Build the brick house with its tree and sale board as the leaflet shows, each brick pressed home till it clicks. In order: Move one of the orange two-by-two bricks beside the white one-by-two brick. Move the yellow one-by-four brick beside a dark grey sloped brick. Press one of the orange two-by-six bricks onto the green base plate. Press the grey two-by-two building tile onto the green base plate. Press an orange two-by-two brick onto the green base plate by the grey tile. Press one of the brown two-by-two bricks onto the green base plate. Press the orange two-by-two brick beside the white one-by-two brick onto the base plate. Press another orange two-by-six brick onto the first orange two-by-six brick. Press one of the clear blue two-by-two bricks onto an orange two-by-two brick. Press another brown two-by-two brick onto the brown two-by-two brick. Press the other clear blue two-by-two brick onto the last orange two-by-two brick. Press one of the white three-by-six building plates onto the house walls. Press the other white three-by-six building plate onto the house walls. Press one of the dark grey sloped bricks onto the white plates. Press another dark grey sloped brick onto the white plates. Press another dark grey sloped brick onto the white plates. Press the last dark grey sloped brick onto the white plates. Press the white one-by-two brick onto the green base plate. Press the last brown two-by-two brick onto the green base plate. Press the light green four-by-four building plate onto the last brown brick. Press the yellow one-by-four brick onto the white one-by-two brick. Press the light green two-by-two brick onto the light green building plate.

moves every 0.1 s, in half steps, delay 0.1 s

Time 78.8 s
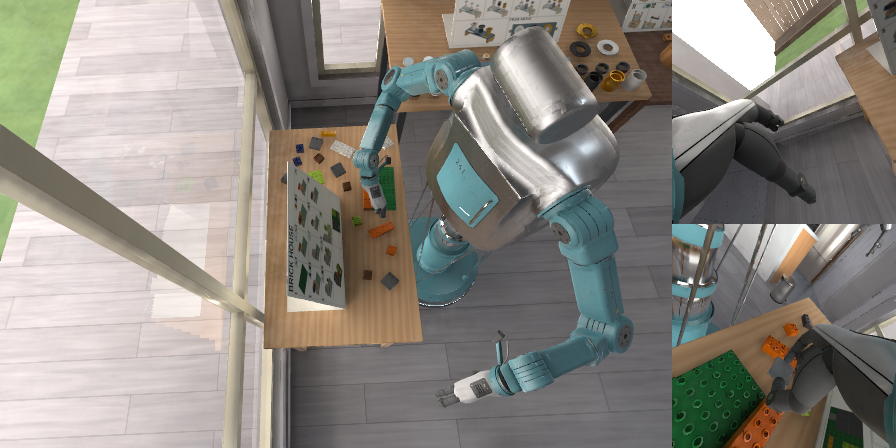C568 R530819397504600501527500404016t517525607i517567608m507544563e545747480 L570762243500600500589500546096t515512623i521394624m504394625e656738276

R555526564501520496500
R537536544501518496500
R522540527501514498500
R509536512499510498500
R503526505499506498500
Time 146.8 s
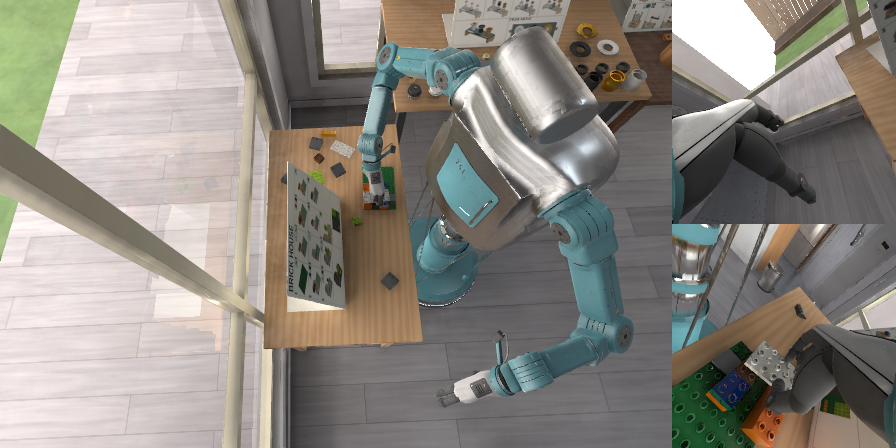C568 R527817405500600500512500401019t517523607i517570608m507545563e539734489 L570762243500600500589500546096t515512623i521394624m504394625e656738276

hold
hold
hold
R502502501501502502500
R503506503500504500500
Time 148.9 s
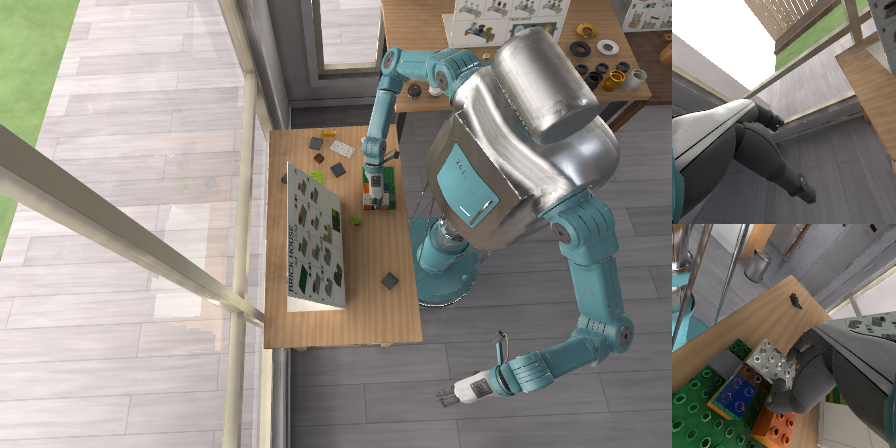C568 R527821405500600500502500400020t517523605i517571606m507545563e542737488 L571762243500600500589500546096t515512623i521394624m504394625e656738276

R499482498t500498499i500502500
R498466501500504500500t500497500i500502500
R491454506500508500500i500502501m500499504
R471444522500512500500t499497501i499502501m500500506
R448444539500514500500m500500506
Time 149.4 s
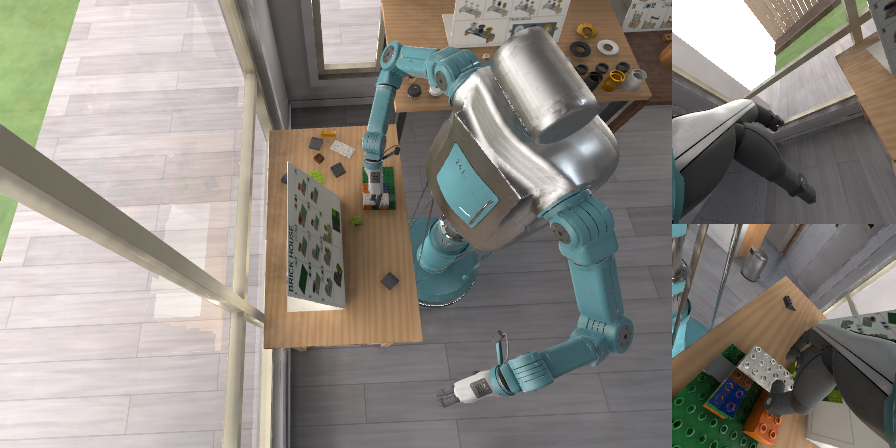C568 R525813406500600500499500400024t517520605i517574606m507544565e542734490 L570762243500600500589500546096t515512623i521394624m504394625e656738276

R426464555500516500500i500501501m500500506
R409488570500518500500t500499501i500501501m500499505
R404504584500518500500
R411512592500518500500m500499502
R429518604500518500500
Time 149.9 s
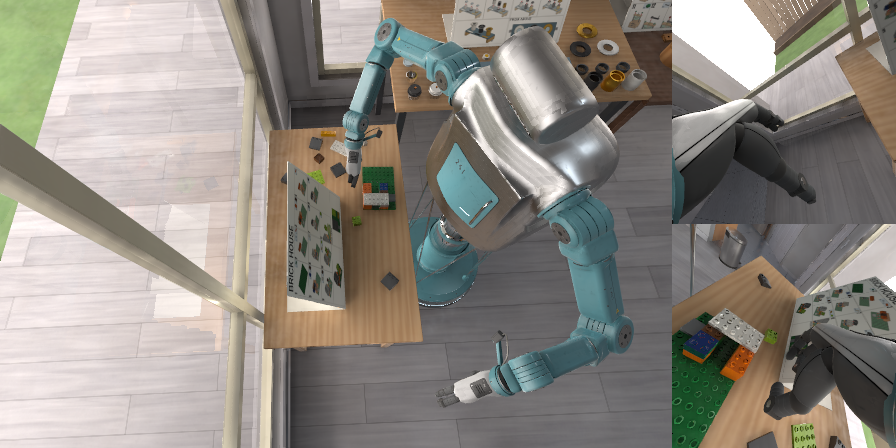C568 R504808423500600500483501401026t516518607i516575608m507544573e536718496 L570762243500600500589500546096t515512623i521394624m504394625e656738276

R446520614500520500500
R464520621501520502500
R479522624501518502500
R490530619501518502500
R494538607500518500500
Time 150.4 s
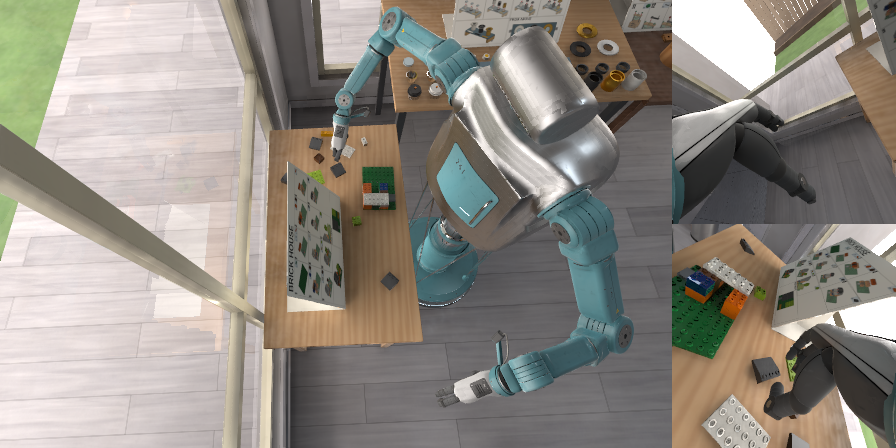C568 R493813454500600500467500406026t516518607i516575608m507543574e539712500 L570762243500600500589500546096t515512623i521394624m504394625e656738276

R497548582500516500500
R499550552500512500500
R499540525501510502500
R500526508502506501500
R500512500
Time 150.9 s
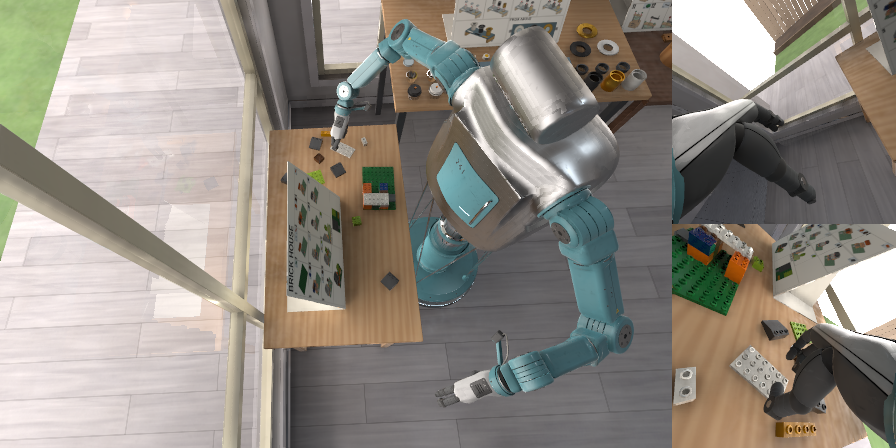C568 R492824470499600500455499411026t516518607i516575608m507543574e547723500 L570762243500600500589500546096t515512623i521394624m504394625e656738276

hold
R500502500
hold
hold
R509506495500502500500
R519514493
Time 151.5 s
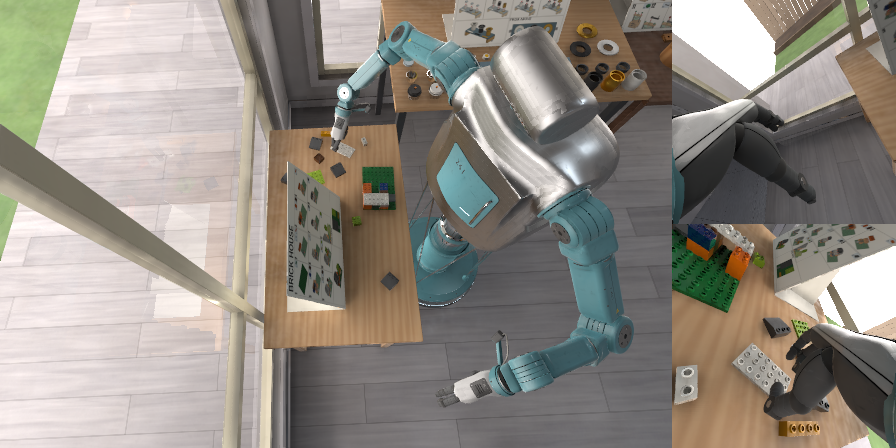C568 R493825470499600501455500411026t516518607i516575608m507543574e548724499 L570762243500600500589500546096t515512623i521394624m504394625e656738276

R515522494
R506524498
R500524500
R500520500
R499514498
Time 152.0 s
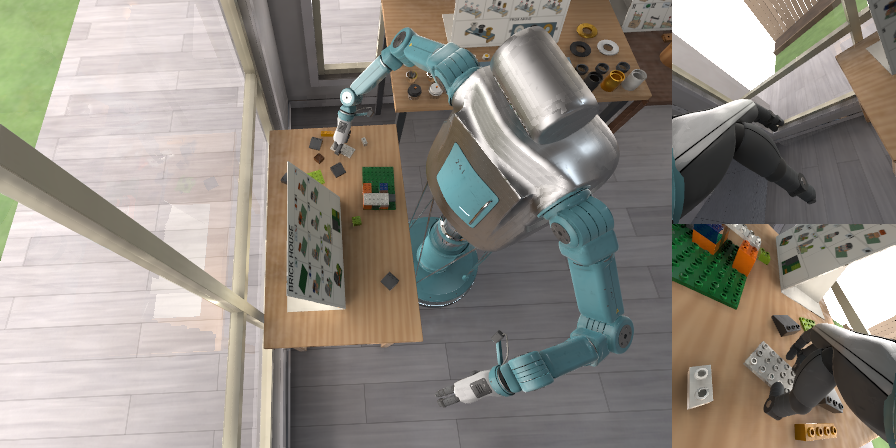C568 R495831469499600500454500411026t516518607i516575608m507543574e550728498 L570762243500600500589500546096t515512623i521394624m504394625e656738276

R500508500499500498500t500503500i500497500
Rt501505500i501495500
Rt500501500i500499500
Rt500504499i500496499m500500499
Rt500503499m500500497
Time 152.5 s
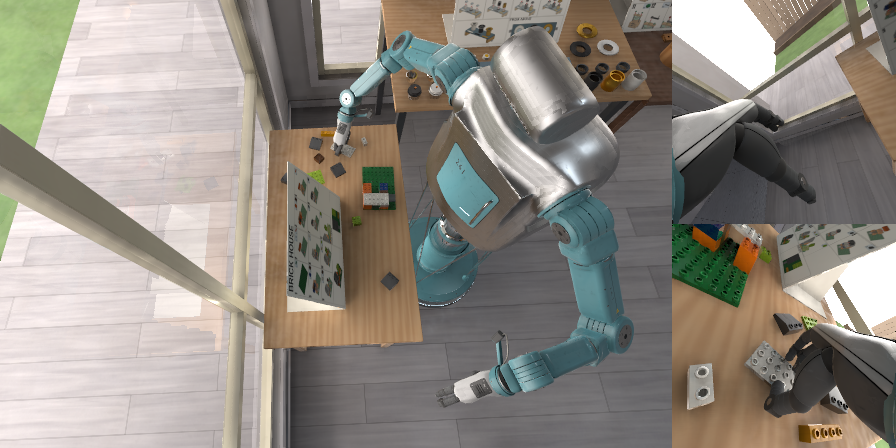C568 R495832469500600500454500411023t516520607i517573608m507543574e549731496 L570762243500600500589500546096t515512623i521394624m504394625e656738276

R502496499i500497499
R503490495m500500497
R510478483500494500500t501504499i501496499m500500497
R520466466500490500500t501504499i501497499m500500497
R534460447500484500500t500500501i500499501m500500504
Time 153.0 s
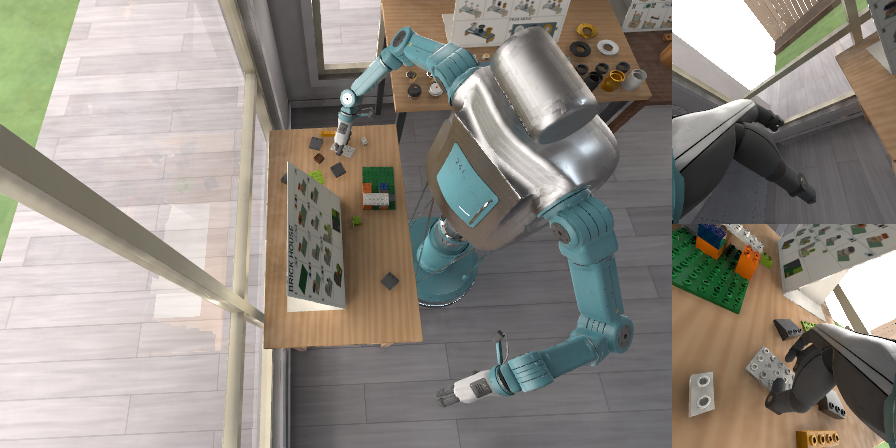C568 R497829466500600500457500410017t517524605i517569606m507543569e549728498 L570762243500600500589500546096t515512623i521394624m504394625e656738276

R526474458t500502501i500497501
R512490482498494501500t500502501i500497501
Rt500504500i500496500
Rt501504500i501496500
R500500500i501496501
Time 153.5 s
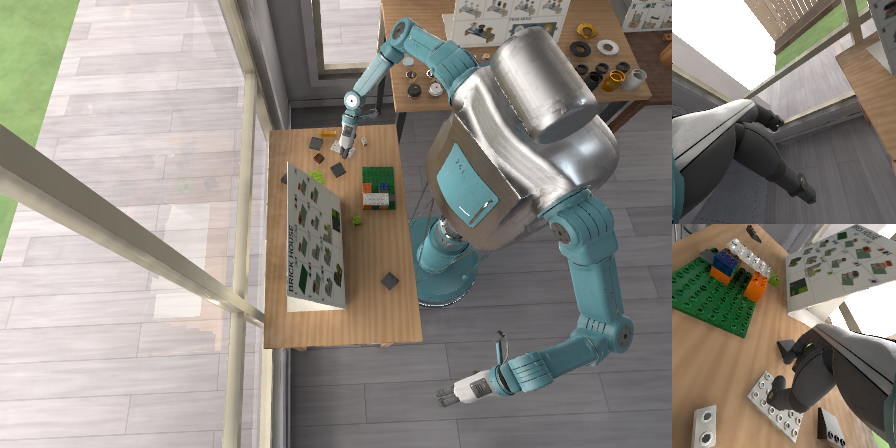C568 R501824460500600500463500407011t517528606i518565607m507543574e549721501 L570762243500600500589500546096t515512623i521394624m504394625e656738276

Rt500502500i500496501
Rt500502500i500495500
Rt500503500i500495500
Rt500503500i501495500
Rt500503500i500495500
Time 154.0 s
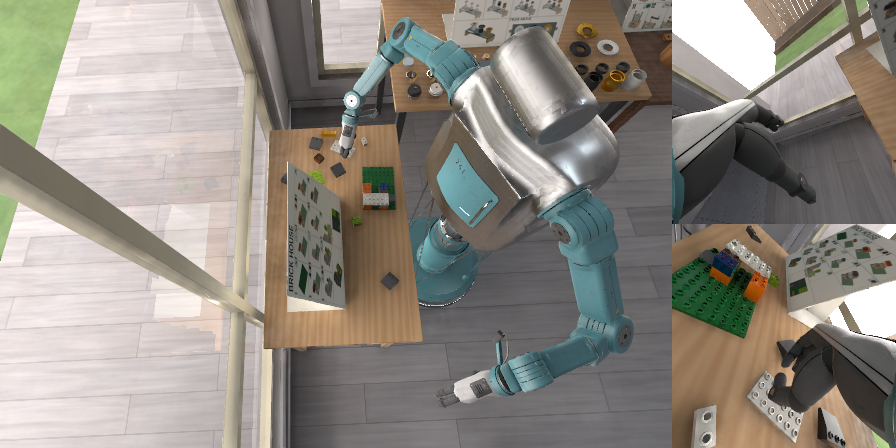C568 R501824460500600500463500407004t517532606i518558608m507543574e549722501 L570762243500600500589500546096t515512623i521394624m504394625e656738276

Rt500503500i501495500
Rt500503500i500495500
Rt500503500
R499496502t500497500i499509500
R497488505500502500500t500491500i498515499
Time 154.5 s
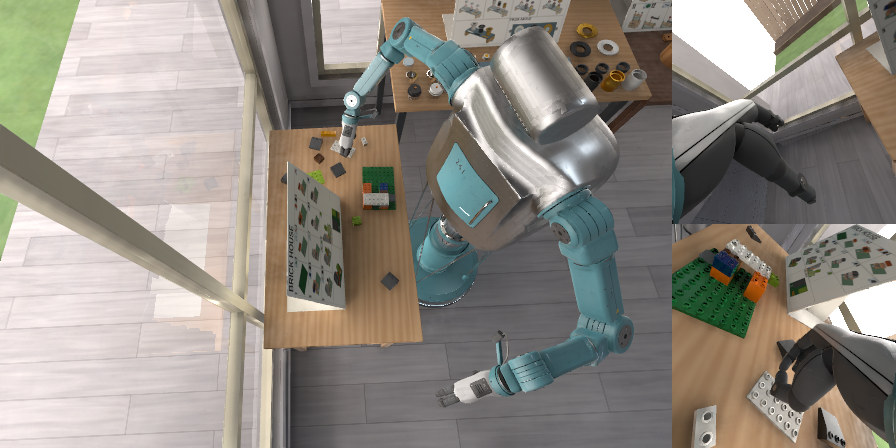C568 R501824460500600500463500407000t517536607i519552608m507543574e549722501 L570762243500600500589500546096t515512623i521394624m504394625e656738276

R491482513500504500500t499486500i498519499
R478486527500506500500t499486500i498515499
R467494540500506500500t499490500
R467510540500506500500
R475518531500506500500i500502500
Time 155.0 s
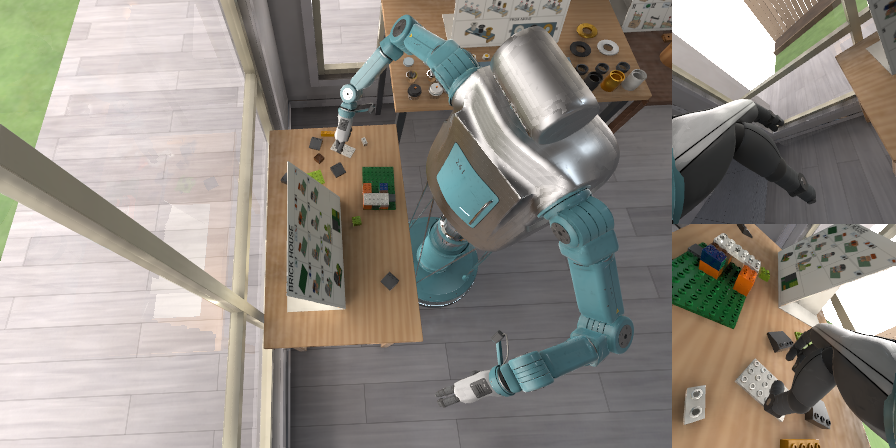C568 R496821466500600500459499409024t516519607i516574607m507543574e549720501 L570762243500600500589500546096t515512623i521394624m504394625e656738276

R486520518
R494514508502502499500
hold
hold
hold
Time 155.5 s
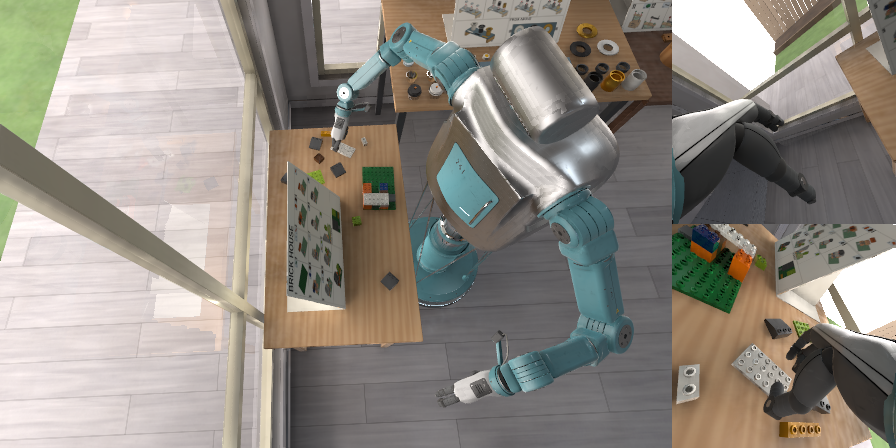C568 R493825470500600500457500410026t516518607i516576607m507543574e549725499 L570762243500600500589500546096t515512623i521394624m504394625e656738276

R509506495
R517514493500502500500
R515522496
R506524498
R500524500
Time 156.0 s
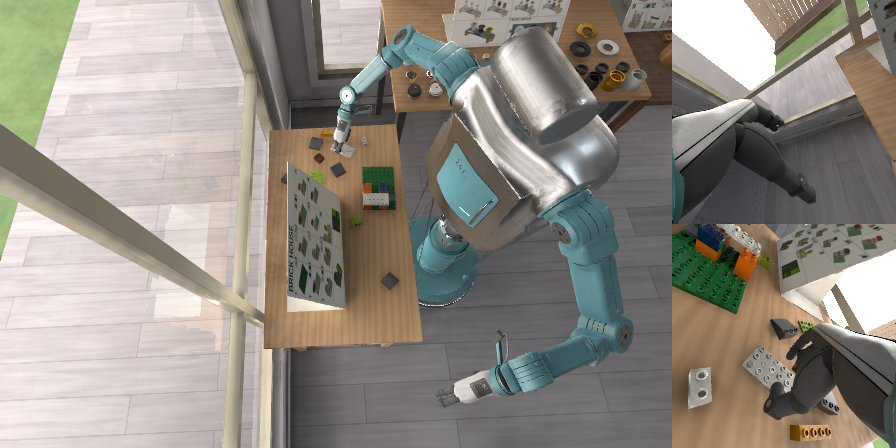C568 R496828469500600500456500410026t516518607i516576607m507543574e550727499 L570762243500600500589500546096t515512623i521394624m504394625e656738276

R500520500
R500512500
R500508500
hold
hold
